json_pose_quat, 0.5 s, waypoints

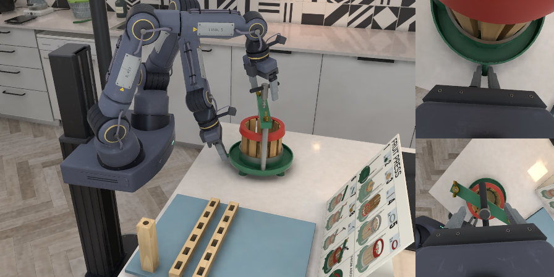R 528 -29 272, 17 18 -97, 73 -69 0, 89. L 403 -55 33, 36 7 -93, 19 -98 0, 13. Base. Camera 643 -1261 789, -21 85 -49, 97 23 -1
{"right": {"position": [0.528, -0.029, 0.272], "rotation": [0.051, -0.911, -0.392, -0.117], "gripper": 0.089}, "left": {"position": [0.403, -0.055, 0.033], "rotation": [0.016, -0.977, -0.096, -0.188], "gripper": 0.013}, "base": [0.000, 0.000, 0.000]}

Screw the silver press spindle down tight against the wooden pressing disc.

{"right": {"position": [0.521, -0.029, 0.289], "rotation": [-0.001, -0.917, -0.398, -0.002]}, "left": {"position": [0.404, -0.055, 0.033], "rotation": [0.016, -0.977, -0.097, -0.189], "gripper": 0.000}}
